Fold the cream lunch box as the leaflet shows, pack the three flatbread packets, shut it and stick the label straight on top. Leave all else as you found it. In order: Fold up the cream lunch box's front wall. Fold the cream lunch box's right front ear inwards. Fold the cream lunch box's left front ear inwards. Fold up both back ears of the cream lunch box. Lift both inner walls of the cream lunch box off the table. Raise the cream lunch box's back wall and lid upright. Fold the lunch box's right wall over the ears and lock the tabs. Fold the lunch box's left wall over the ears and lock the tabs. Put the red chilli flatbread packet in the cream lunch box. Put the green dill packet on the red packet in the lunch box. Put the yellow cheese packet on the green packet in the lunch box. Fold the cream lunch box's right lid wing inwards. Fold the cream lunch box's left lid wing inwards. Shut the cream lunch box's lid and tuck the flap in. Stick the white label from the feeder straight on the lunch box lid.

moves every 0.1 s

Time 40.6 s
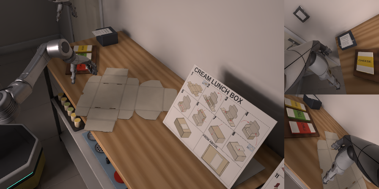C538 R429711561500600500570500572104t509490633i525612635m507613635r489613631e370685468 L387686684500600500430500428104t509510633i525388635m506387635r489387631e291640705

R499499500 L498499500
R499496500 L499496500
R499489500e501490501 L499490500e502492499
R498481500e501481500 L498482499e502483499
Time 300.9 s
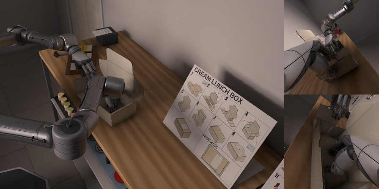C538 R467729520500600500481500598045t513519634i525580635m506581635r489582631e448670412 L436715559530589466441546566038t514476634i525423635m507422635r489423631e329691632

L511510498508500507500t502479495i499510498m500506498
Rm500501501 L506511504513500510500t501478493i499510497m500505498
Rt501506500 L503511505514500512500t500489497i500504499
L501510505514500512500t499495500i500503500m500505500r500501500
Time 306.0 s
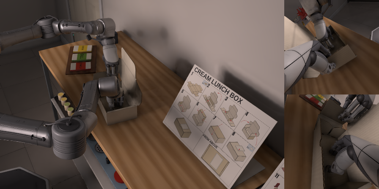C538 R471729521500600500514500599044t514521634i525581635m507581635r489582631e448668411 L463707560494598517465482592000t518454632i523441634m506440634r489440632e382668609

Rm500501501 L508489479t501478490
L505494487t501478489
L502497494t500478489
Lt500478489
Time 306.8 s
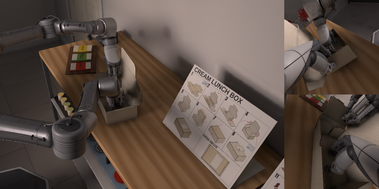C538 R471729521500600500514500599044t514521634i525581635m506581635r489582631e448668411 L465705556494599515464484592000t518454632i523440634m506440634r489440632e384667607

L491510523493500497500t500478489
Ri500501501 L491513524491500497500t500478489
L491516522490499496500t500478489e477516518
Rm500501501 L492517519490499496500t500483493i499511495m500506497r500503499
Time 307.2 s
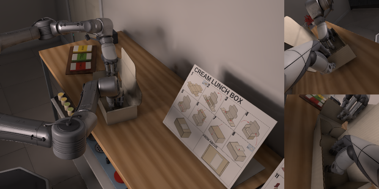C538 R471729521500600500514500599044t514521634i525581636m506581635r489582631e448668411 L461709565499600503464497593000t518454632i523441634m506440634r489440632e374673615

L495512513493500498500t500494498i500504499m500502499r500501500
L498505505t500501500i500499500m500499500r500499500
Rm501502500
L500500499t500499500r500500499
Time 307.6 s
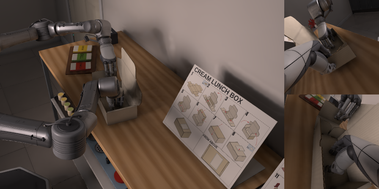C538 R471729521500600500515500599044t514521634i525581636m506581636r489582631e448668411 L460712568502600497464504593001t518456632i524439635m506439635r489439632e371676618

L499499500
Ri501502500 L499499501t500501500i500498500m500498500r500498500
Lt499506500i500493500m500494500r500493500
L499497501499500500500t499505500i500497500m500498500r500496500
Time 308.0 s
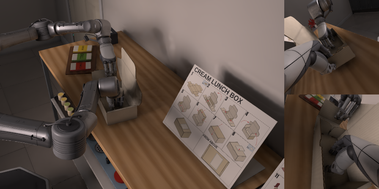C538 R471729521500600500515500599045t514521634i525581636m507582635r489582631e448668411 L459712569501600497464503593005t517458632i524437634m506437635r489437632e370676618

Rm500500501 L498486503497500499500t499508500i500496500m500496500r500494500
Rm500499500 L498475506495500498500t498509501i501494501m500494501r500493500
Rt500499500 L497470509493500497500t498511501i501490501m500490501r500490500
L496473512492500497500t499504501i501496500m500497500r500498500
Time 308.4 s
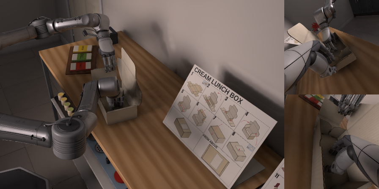C538 R471729521500600500515500599045t514521634i525581635m507582635r489582631e448668411 L458703571504599490464511593023t515468633i524429635m506429635r489428632e368674620

Ri500502500 L494485519489500496500t499504501i501496500m500497500r500498500
L492497526487500495500
L490505530485500495500t499505500i500495500m500494500r500495499
Rm499498500 L491506530486500495500t499506500i500495500m500494500r500494499
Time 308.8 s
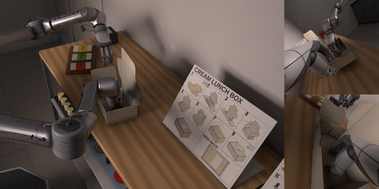C538 R471729521500600500515500599045t514520634i525581635m507582635r489582631e448668411 L455699580511596473465529589031t515473634i525425635m506426635r489425632e360678624

R500511497i500501500m499500500 L494505519491500497500r500495500
Rt500505500i500498500m500499500
Rt501510499i500496500m500498500
Rt501513498i500494499
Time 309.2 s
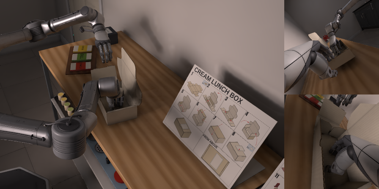C538 R471729521500600500515500599044t514521634i525581635m506581635r489582631e448668411 L454701585514593465466538586040t514477634i525421635m506421635r489420632e357681625

Rt501512498m500497499
Rt500509499m500498500
Rt500505500i500499501m500499501 L500507500496500499500t500501500i500499500m500499500r500499500e498504500
Rt500502500i500502501m500501501 L500521501489500496500
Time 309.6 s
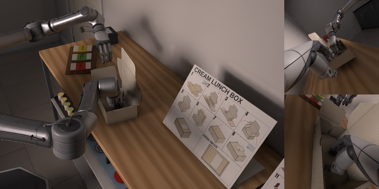C538 R471729521500600500515500599038t514524633i525576634m506579634r489582631e448668411 L454701584514592463467539586041t514478634i525421635m506421635r489420632e357682625

Rt500501501 L500531501485500494500t500503500i500498500m500497500r500498500
L501534500483500494500m500498500
Rt500500501i500504501 L503527495485500494500i500498500m500498500r500498500
L505518486488500495500m500499500
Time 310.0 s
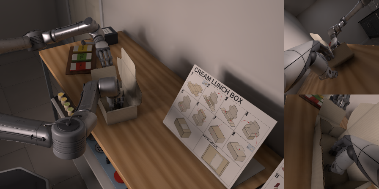C538 R471729521500600499515501599038t514523634i525576635m506578635r489582631e448668411 L454713583522580444471560574045t514480634i525419635m506418635r489418632e354696622

Rt500499500 L508509479491500497500t500502500i500498500m500498500r500498500
L509505476492500497500
L509503475491500497500t500503500i500497500m500497500r500497500
Rm500502501 L509501475490499496500m500496500e507516488
